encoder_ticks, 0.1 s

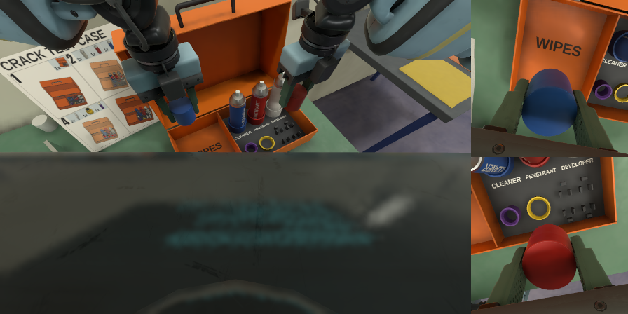R joints 108 37 -77 115 96 -102 51, 410 -139 236, 1 0 -100, 46 -89 0, 46. L joints 128 35 -97 122 -72 86 -68, 362 118 241, 0 1 -100, 46 -89 -1, 46. Torso joints 475. Base. Head 0 66. Camera 126 0 521, 41 0 -91, 0 -100 0
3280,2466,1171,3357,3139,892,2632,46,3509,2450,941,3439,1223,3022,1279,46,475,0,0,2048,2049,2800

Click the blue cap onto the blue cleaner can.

3280,2465,1171,3356,3139,891,2632,38,3509,2452,941,3439,1223,3022,1279,36,475,13,-27,2048,2051,2798
